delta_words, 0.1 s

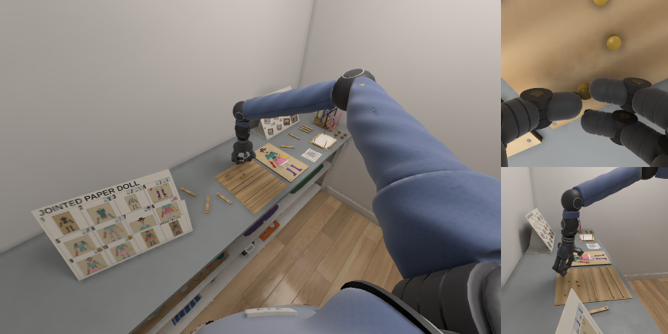R -45 697 775, -2 98 17, -99 1 -14, 2, tips 0 -14 159, 15 13 161, -15 8 159. Base. Camera 732, 0 69 72, 100 0 0

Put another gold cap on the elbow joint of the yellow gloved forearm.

R right 50 up 6 away 25 tipaway 0 close 2t500503499i500496498m500500500 B500500500
